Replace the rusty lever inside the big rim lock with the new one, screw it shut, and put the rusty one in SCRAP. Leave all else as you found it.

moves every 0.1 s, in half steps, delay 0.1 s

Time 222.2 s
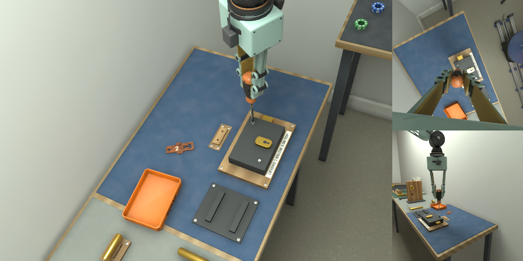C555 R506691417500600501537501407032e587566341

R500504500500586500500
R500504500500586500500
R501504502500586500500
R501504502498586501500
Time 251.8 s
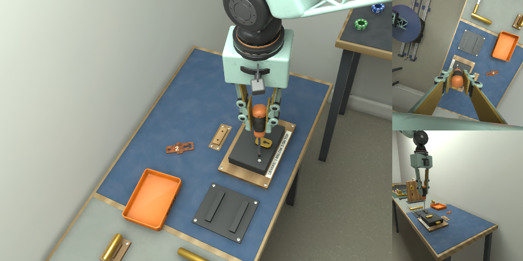C555 R508687386500600499400500510032e591549322

R501500502500416500500
R501500502500416500500
R500500500500416500500
R500500500500416500500
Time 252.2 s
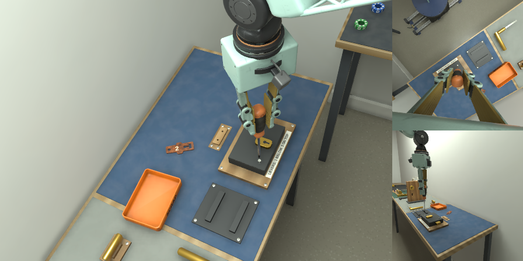C555 R508687386500600499413500451032e591549322

R500500500502416499500
R500498500502416499500
R500498500500416500500
R500500500500416500500
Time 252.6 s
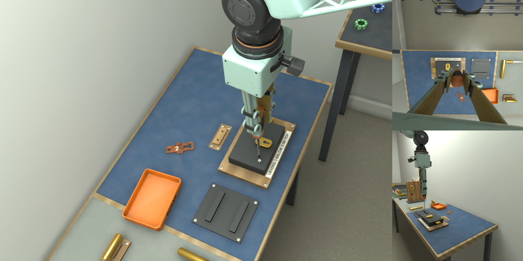C555 R508687386501600500457500410032e591549322

R500500500500416500500
R500500500500416500500
R500498500500416500500
R500500500500416500500
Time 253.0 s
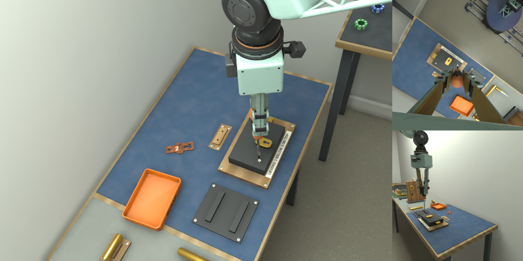C555 R508687386501600500516500401032e591549322

R500500500500414500500
R500500500500414500500
R500498500500416500500
R500498500500418500500
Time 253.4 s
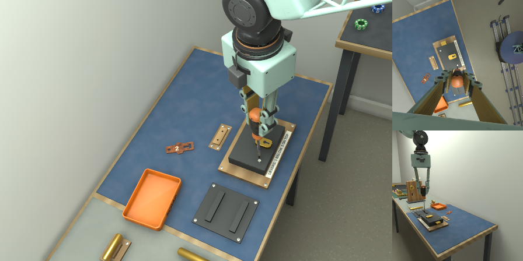C555 R508687386500600501570500429032e591549322

R500500500500416500500
R500500500500416500500
R500500500500416500500
R500498500500416500500
